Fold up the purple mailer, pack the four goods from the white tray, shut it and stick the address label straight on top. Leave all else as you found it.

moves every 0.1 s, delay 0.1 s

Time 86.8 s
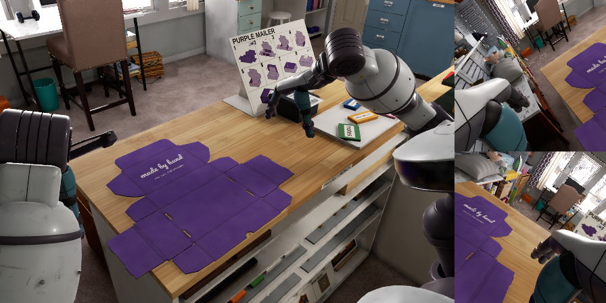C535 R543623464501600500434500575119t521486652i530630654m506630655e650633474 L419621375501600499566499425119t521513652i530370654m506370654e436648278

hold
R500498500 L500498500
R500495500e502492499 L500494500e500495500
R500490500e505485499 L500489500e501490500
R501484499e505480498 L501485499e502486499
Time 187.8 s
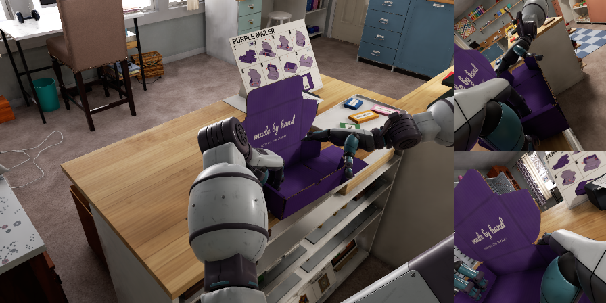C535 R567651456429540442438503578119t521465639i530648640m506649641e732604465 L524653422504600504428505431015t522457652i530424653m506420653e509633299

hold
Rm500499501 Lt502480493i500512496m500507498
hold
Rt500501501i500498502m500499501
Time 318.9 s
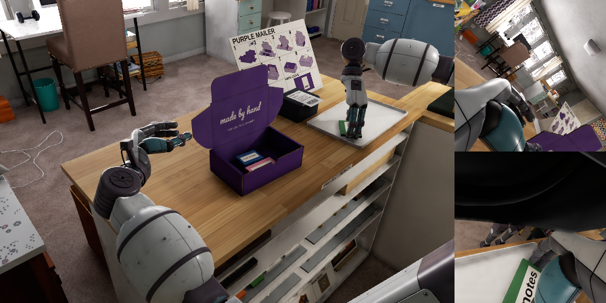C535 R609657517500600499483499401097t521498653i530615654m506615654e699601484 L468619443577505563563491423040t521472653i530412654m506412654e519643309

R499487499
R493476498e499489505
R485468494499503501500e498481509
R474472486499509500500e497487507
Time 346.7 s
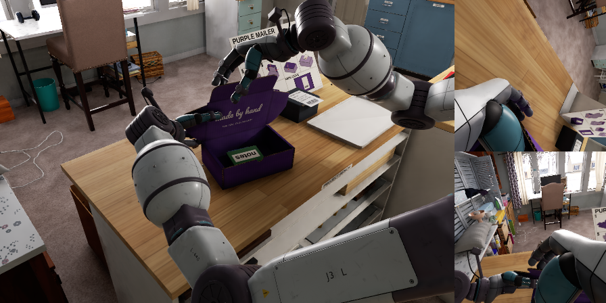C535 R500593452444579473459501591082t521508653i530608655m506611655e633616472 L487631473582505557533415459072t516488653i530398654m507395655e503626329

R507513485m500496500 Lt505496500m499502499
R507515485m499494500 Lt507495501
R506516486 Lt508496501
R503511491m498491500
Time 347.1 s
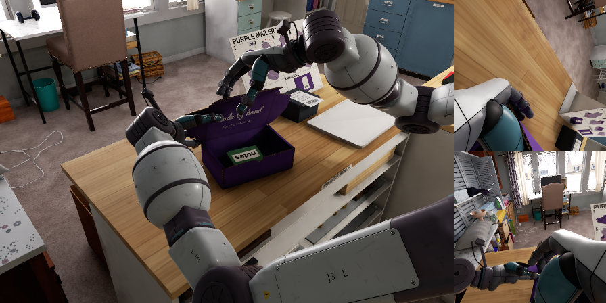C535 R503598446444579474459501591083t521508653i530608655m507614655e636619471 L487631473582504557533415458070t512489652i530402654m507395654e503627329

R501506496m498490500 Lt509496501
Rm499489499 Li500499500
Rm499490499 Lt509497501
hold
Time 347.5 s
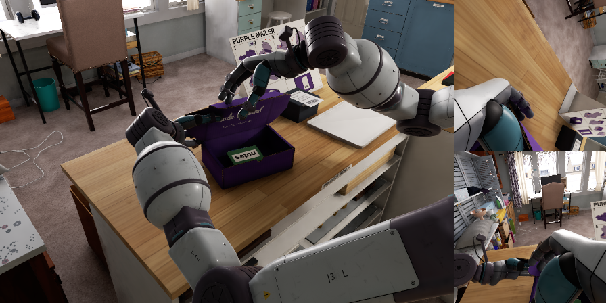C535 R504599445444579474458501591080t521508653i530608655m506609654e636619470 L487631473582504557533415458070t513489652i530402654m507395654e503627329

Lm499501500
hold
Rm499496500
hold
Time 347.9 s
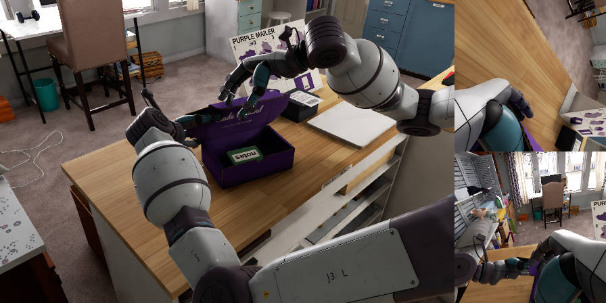C535 R504599445444579474458501591079t521508653i530608655m506606654e636619470 L487631473582504557533415459071t514489652i530402654m507395654e503626329

R500508499m499497500
R501516498
R500522500m499498500
R499523503
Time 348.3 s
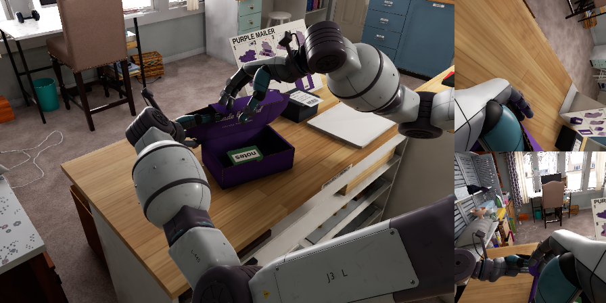C535 R504604445444579473458501591079t521508653i530608655m505605654e638622469 L487631473582504557533415459070t515489652i530402654m507395654e503626329

R497523507m499500501e509506498
R495520510m500501501e508503500
R493517514m500502501 Li500496500
R492515516m500503501
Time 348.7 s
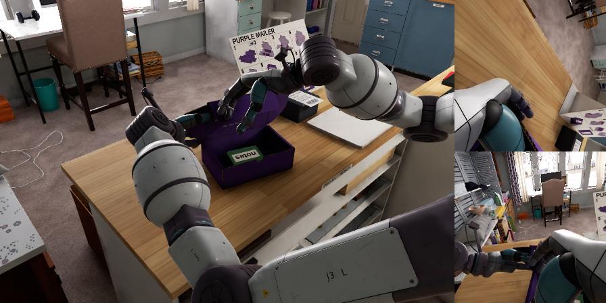C535 R502611448445579473458501591078t521508653i530608655m506604655e641624468 L487631474582505557533415459069t519487653i530401654m507395654e503626330

R494511513m500504500
Rm499504500
Rm499507500 Li500499500
Rm499508500
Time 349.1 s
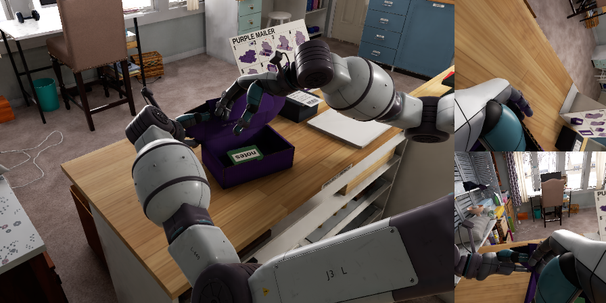C535 R501613451444579474459501591078t521508653i530608655m506603654e642624468 L487631474582505557533415460068t522485653i530398654m507395654e503626330

R499503502m499509500
R505496500m498509500
R513485496499498499500m498509500
R522472499m498506500 Lt499502500m499502500
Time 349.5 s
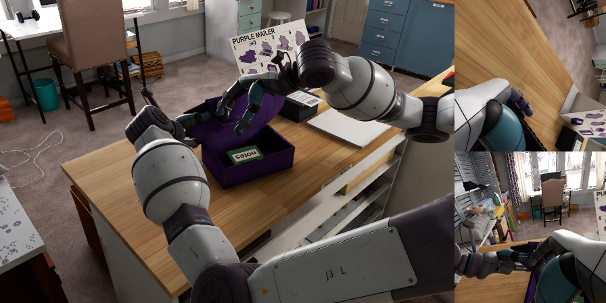C535 R503611450445579473458501591081t521508653i530608655m505610654e642624469 L487631474582505557533414460069t522486653i530397654m507395654e503626330

R529464506499499500500e513484516 Lt500499500i500501500m499501500
R536468514m500501500e524484518 L495498497502502504500t500496500i500504500m499504500
R541478520m500499500e535488516 L487496495504504511500m499505500
R545488524m501496500e544491513 L481495493506506515500i500503500m500505500
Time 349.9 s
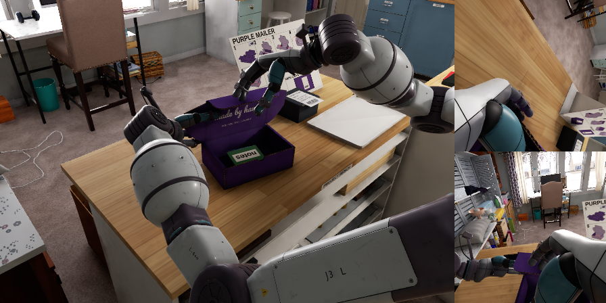C535 R518598454445579473457502590083t521508653i530608655m505613654e652618476 L484630473583509555538418456064t521484653i530400654m506398655e501625329

R547493525m501496500e551492511 L480494492506507515500t500495500i500504500m500501500
R547497525m501497500e554492508 L482494492506506515500t501485498i500510499m500504499
R546497525i500499500m500499500e555490506 L483492492507506515500t502476496i499515498m500507498
R545499527t500503500i500496500m500497500e557488503 L486493492507506515500t502478496i499514498m500508499
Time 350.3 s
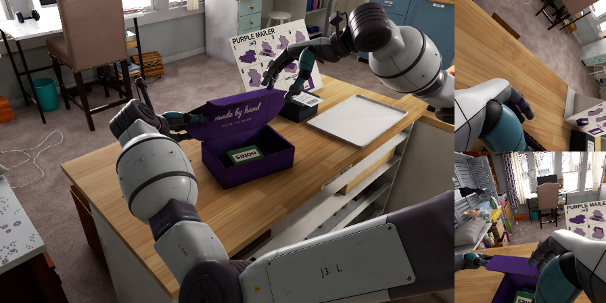C535 R538596465445579472457502590081t521508653i530608655m506609654e675615479 L477628469584524548550433445041t522469652i530411653m506404653e498621328

R543500529501500500500t500507500i500492500m500493500e559486501 L489492493507506515500t501484497i500512498m500509499
R534506535503499502500t500510500i500490500m500490500 L492491494506506516500t500494500i500506500m500507500
R522513542506498504500t500510500i500490500m500489500 L495490494506507516500t500502501i500501501
R512518547508499504500t500510500i500495500m500490500 L496489494507507515500t500505502m500504500
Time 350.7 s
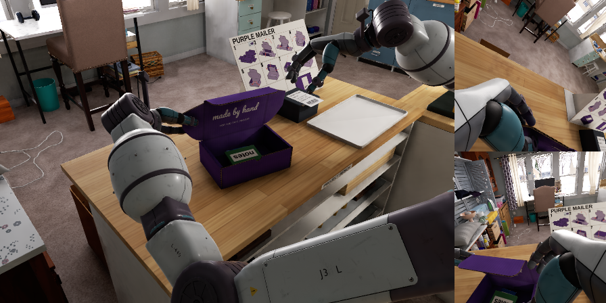C535 R551597478443578474456498590064t522516653i530599655m506601654e693611479 L473625466582537544557450435019t522456650i529422652m506411653e496619326

R508520547508499505500t500508500i500495500m500495500 L496489494507506514500t500509502i500495501m500499501
R500524539507499505500t500502500i500496500m500496500 L497489494507506515500t499513503i500492502m500499502
R492529529506499504500t500498500i500499500m500499500 L498489494507506515500t499514502i500489501m500495501
R491523516504500503500t500504499i500497499m500497499 L498489494506507515500
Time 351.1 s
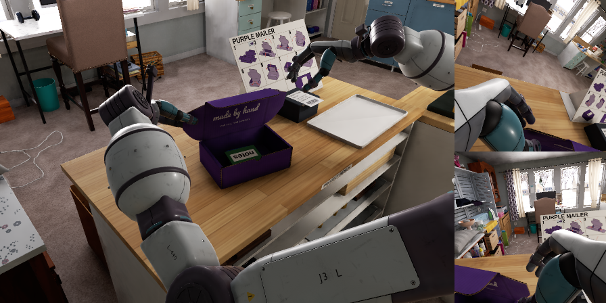C535 R552608497439577482454484588049t522522654i530592655m506592654e706611475 L471620463575553540560473425038t521471653i529413655m506411655e494617322

R495511506t500502500i500499500m500499500 L498490493506507515500
Rt500503500i500498500m500499500 L499488494507506515500
Rt500499500i500501500m500501500 L499489493507506515500
Ri500500501m500500501 L499489493507507515500
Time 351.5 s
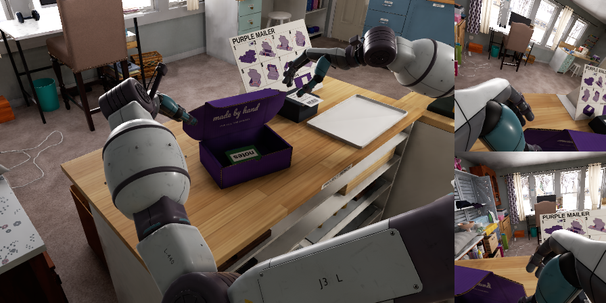C535 R551611499437576483455482588045t522525653i530591654m506591654e706613473 L470616460565565539556494417046t521475653i529409654m506408654e493616318

Ri500500501m500500501 L498490493507507515500
L498491494506506515500
Ri500500499m500500499 L499490494506506515500
L499492495505505510500
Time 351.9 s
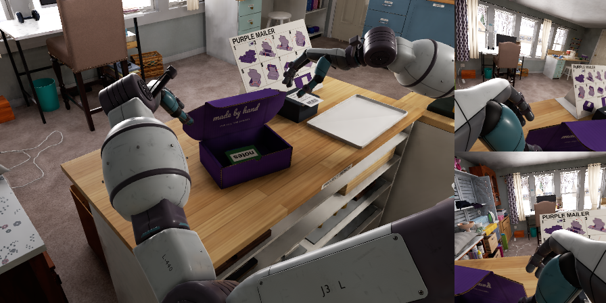C535 R551611499437576483455482588046t522524653i530591655m506591655e706613473 L469612457552576540547514413046t521475653i529409654m506408654e492615314

Rt500501500 L500496498502502504500
hold
hold
hold
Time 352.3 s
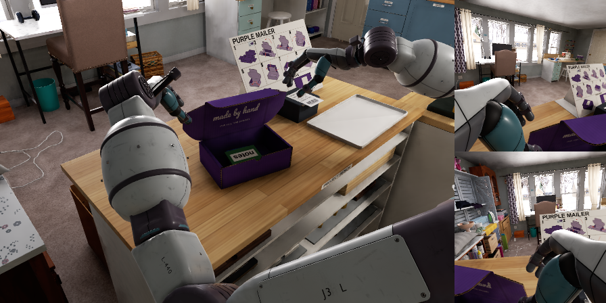C535 R551611499437576483455482588046t522525653i530591654m506591654e706613473 L469611457550577540544517412046t521475653i529409654m506408654e492615313

hold
hold
R500498500
hold
hold
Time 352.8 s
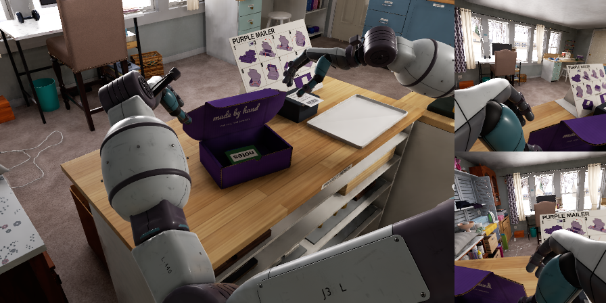C535 R551610499437576483455482588046t522525653i530591654m506591654e706613474 L469611457550577540545517412046t521475653i529409654m506408654e492615313

hold
R491507500498500499500t500502500i500499500m500498500 L503511509497500498500t500496500i500502500m500502500
R483513500496500498500t500505500i500495500m500495500e481505504 L506520518494500497500t500492500i500505500m500506500
R480516500495500497500t500509500i500492500m500492500 L509523519495500497500t500490500i500508500m500509500
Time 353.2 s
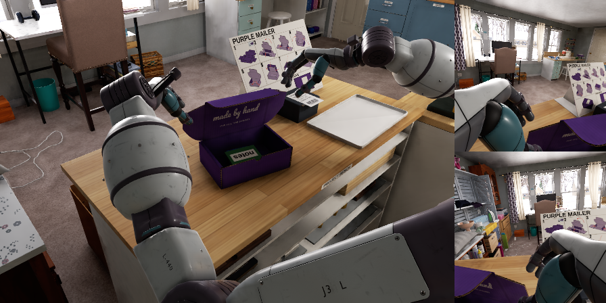C535 R548613498439577481455486588042t522527653i530590654m506589654e702614474 L470615460552577537545513411040t521472653i529411654m506411654e493616317

R483514501496500498500t500510500i500490500m500490500 L509519513498500499500t500489500i500510500m500510500
R487513497t500510500i500489500m500489500 L506511505t500494500i500511500m500511500
R491511496t500501500i500499500m501500500 Lt500497500i500504500m500505500
R495506497t500507498i500496499m500498499 Lt500497500i500504500m500504500
